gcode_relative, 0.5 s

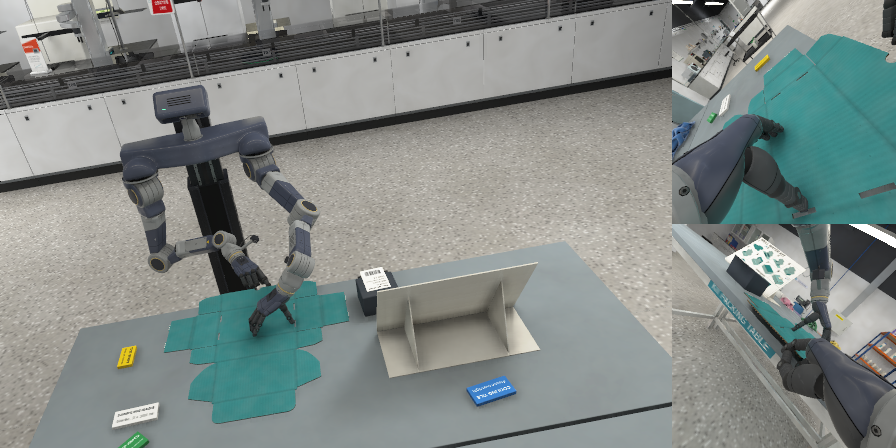R 369 111 780, 43 17 -89, 82 34 46, 0, tips 33 78 95, 30 105 123, 5 40 64, -10 38 59, -22 37 54. L 617 128 814, 3 -4 -100, 3 100 -4, 96, tips 15 13 123, 21 -106 124, 4 -106 125, -13 -107 122, -28 -104 102. Base. Camera 2021 158 1932, -86 13 -50, 23 96 -14

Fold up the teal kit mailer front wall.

T1 G91 G1 X14.1 Y-5.5 Z27.8 A-0.2 B0.2 C0.0 S0.0
T1 M100 (index) -2.0 2.1 -1.2
T2 G91 G1 X0.0 Y0.0 Z0.0 A0.0 B0.0 C0.0 S87.9
T2 M100 (thumb) 0.7 -0.5 1.1
